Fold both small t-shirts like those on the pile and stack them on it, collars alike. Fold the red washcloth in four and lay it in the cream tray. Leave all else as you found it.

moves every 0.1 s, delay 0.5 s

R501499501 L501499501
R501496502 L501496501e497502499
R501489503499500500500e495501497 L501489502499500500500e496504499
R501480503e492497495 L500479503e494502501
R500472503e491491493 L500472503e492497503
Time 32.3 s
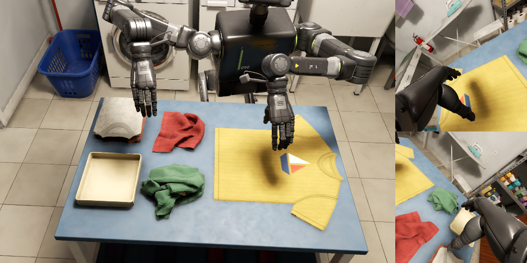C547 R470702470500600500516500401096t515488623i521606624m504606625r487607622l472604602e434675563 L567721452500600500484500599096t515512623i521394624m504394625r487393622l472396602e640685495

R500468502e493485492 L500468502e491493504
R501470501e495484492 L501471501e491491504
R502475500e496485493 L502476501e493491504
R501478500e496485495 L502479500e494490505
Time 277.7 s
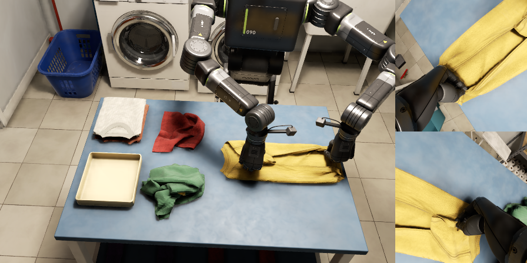C547 R558754449512587548480550416000t515541624i522550626m503549626r487547621l472549609e505682504 L626754462502577564503436577000t513454623i522449626m502447626r488453622l472451609e678688508

R499492499t504529485i498485493m501495496r500507501l499506501 L500492500t506474486i498515493m502507495r499493501l498494501
Rt501501497i499506499m500513500r499518502l498515501 Lt503503498i499495499m501491499r500487501l499485501
Rt501482500i501518500m500518500r499520501l499521500 L499496500t502521501i498485500m500481500r499475502l500478500
Rt503479501i504520500m502515499r501513500l501515499 Lt501526502i495482500m502485499r500482500l501484499
Rt502481501i502516499m501512499r501509499 Lt501522501i497482499m502490499r501490498
Rt500493500i501505499m500506499l501505499 Lt500508500i499492499r501498498l501496500
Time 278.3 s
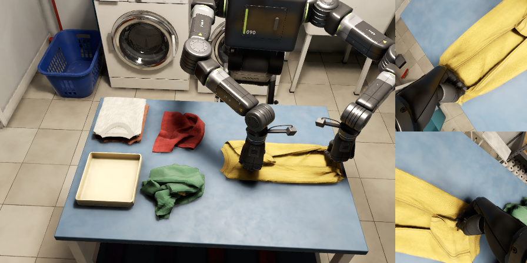C547 R558753448512587548480550416000t514542624i520552626m504550626r487549621l472550610e505682504 L626753462502577564503436577000t513454623i524449626m502447627r487451622l472449609e678688508

Rt500499500m500503500 Lt500501500i500497500m500499500
Ri500499501
Li500501500m500501500
Lt500499500i500501500
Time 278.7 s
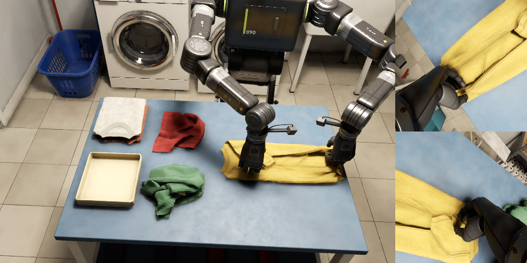C547 R558752448512587548480550416031t515523624i521571625m504568625r487569622l472570610e505681504 L626752462502577564503436577031t515477624i521431625m504429625r487429622l472429609e678687508

hold
hold
hold
R499494499 L499495498499500500500
R499490496498499500500 L499491495497501500500
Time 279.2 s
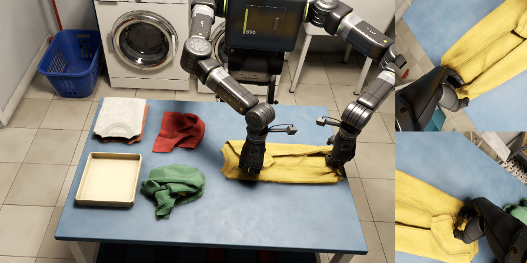C547 R558752448512587548480550416034t515522624i522571626m504571625r487572622l472574609e505681504 L626752462502577564503436577033t515477624i521429625m504429625r488429621l472426610e678687508

R499483492497498501500 L499485491495501500500
R499480491495496501500 L499481488493503501500e501490499
R501476494493493501500 L498477486490506501500
R503475500491488501500e491482501 L498475486487509501500
R507476507491485501500e489481502 L499476489486512501500
R510480511491483501500e490484502 L500480492487514502500
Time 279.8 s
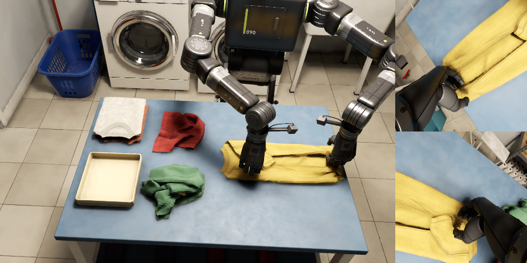C547 R558749446511588547481548414034t515522624i522571626m504571625r487572622l472574609e506680504 L626749460503579561503438579033t515477624i521429625m504429625r488429621l472426610e678686508

R513485514492481500500 L500485495489516502500
R515487514493481499500 L500487496491516503500
R515489515494481499500 L500489497492517503500
R516490516494481499500 L501490497492517503500
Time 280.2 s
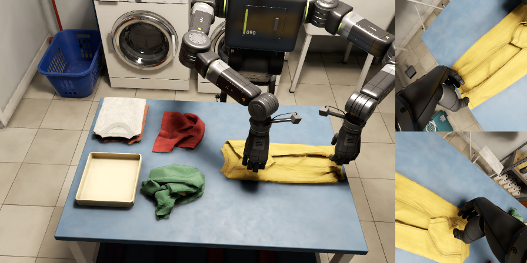C547 R560739445502593537495537407034t515522624i522571626m504571625r487572622l472574609e503673504 L626740453508588546516453587033t515477624i521429625m504429625r488429621l472426610e680682509

R516492516494481498500 L501492498493517503500
R516493516494481497500 L501493498493517504500
R516494516495481497500e496498501 L500494497493518504500
R517496516495481498500 L501495497494518505500
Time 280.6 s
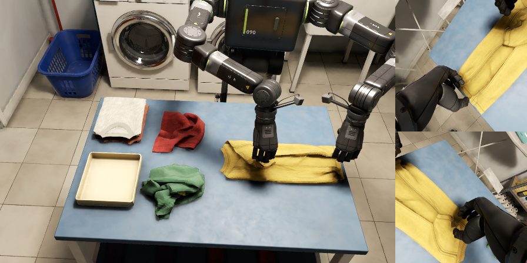C547 R565735449495596529517529406034t515522624i522571626m504571625r487572622l472574609e499670505 L626736451513593534534464587033t515477624i521429625m504429625r488429621l472426610e683681512

R517497516495481497500 L501496495494518505500
R518498516495481496500 L501498494494518505500
R518498516495481496500 L501499494494518505500
R519499516496481496500 L501499494495518506500
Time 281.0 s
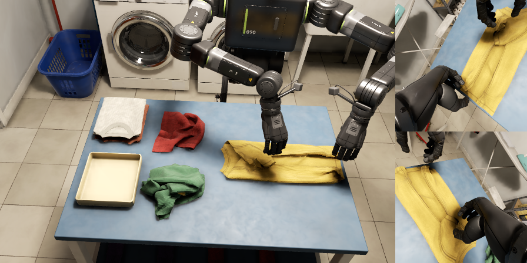C547 R572733455491598518544520412034t515522624i522571626m504571625r487572622l472574609e497669506 L627734449515597520558475578033t515477624i521429625m504429625r488429621l472426610e686681515

R520499516496481496500 L501499494496519506500
R521500516496481495500 L501499493496519506500
R521501516497481495500 L501500493497519505500
R521501516497481496500e507507498 L501500493497519505500
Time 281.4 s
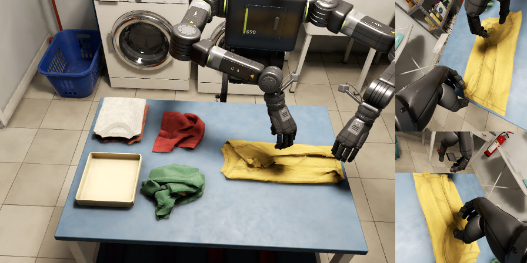C547 R579733460491599510563513424034t515522624i522571626m504571625r487572622l472574609e496670506 L627734446512599510574484565033t515477624i521429625m504429625r488429621l472426610e688683517

R519500514498484496500 L500501494498517504500e492503492
R516500512498486497500 L501500495498514504500
R512500509499490497500 L501500497499511503500
R509500507499492498500 L500500498499508502500
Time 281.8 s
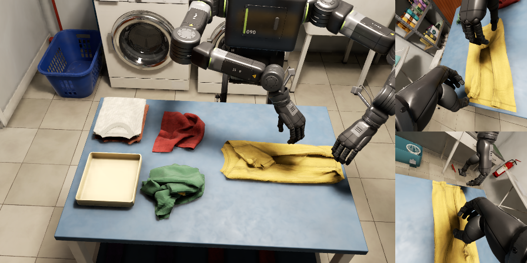C547 R587733466495600503581506442034t515522624i522571626m504571625r487572622l472574609e496674506 L628734443506600503589494545033t515477624i521429625m504429625r488429621l472426610e687685516

R504500504
L499499500500502500500
hold
hold
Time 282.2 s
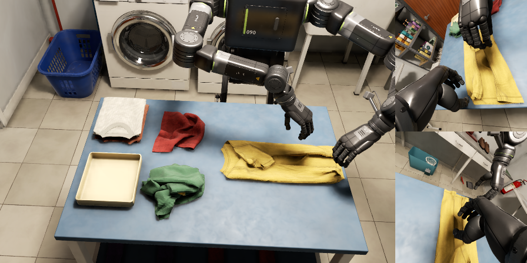C547 R594733470499600500591501459034t515522624i522571626m504571625r487572622l472574609e499676505 L628734440500600500597500526033t515477624i521429625m504429625r488429621l472426610e684687513

hold
R503499501500499500500 L499500501
R507500501 L499502501500501500500
R512500501500498500500 L500504500500503500500
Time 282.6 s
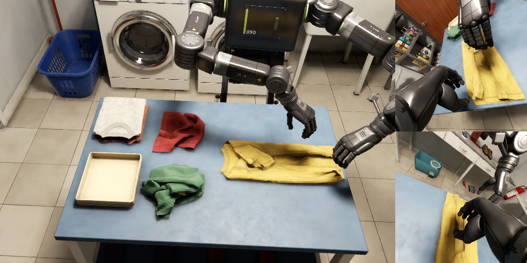C547 R596734471500600500592500462034t515522624i522571626m504571625r487572622l472574609e499677505 L628735440500600500598500522033t515477624i521429625m504429625r488429621l472426610e683687512

R516501501500497500500 L500505500500505500500
R520502501500496500500 L500507499500505500500
R524504501500495499500 L499509499500506500500
R526506501500495499500 L499510499500506500500
R526508500499495500500 L499509499499506500500
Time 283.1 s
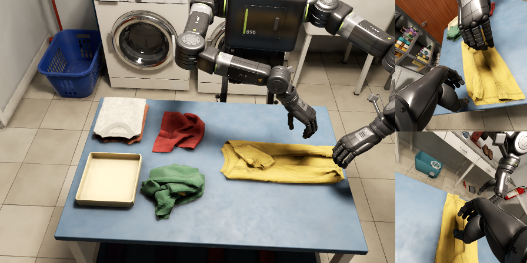C547 R597734471500600500593500463034t515522624i522571626m504571625r487572622l472574609e502678505 L628735439500600500598500521033t515477624i521429625m504429625r488429621l472426610e682688512

R525509500499495500500e529517501 L500509499499505500500
R525509501500495500500 L500510500500505499500
R524511501500495500500 L500510500500505499500
R524511500499495500500 L499510500500504500500
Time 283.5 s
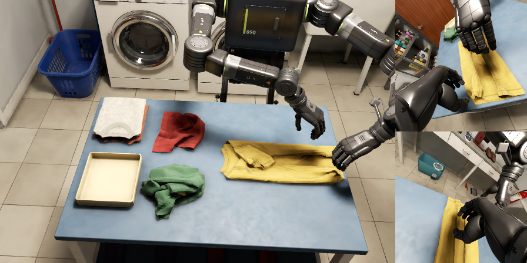C547 R606735470500600500595500468034t515522624i522571626m504571625r487572622l472574609e511681504 L628739439499600500599501514033t515477624i521429625m504429625r488429621l472426610e680690510

R523512500499495499500 L499509500500503500500
R523512500500495499500 L499508501500503500500
R522514499500495500500 L499507501500503500500
R520517499500496500500 L499508501500503500500
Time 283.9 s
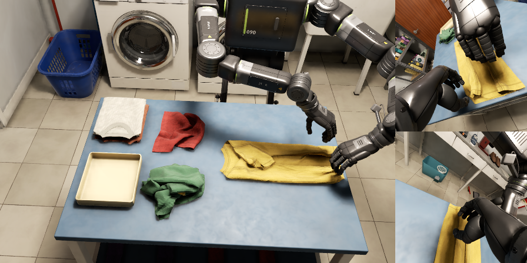C547 R616739470500600500597500475034t515522624i522571626m504571625r487572622l472574609e522686504 L629743438500600500600500507033t515477624i521429625m504429625r488429621l472426610e677691509

R514520500499497500500 L499512500
R507523500 L499516500
R502521500 L499517501
R500518501 L499517502
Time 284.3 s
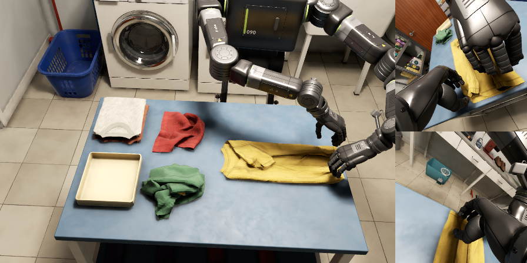C547 R625745470500600500598500481034t515522624i522571626m504571625r487572622l472574609e533691507 L629747438500600500600500502033t515477624i521429625m504429625r488429621l472426610e676693508

R499513501 L499513501
R499509502 L499510501
R499504501
R498503502
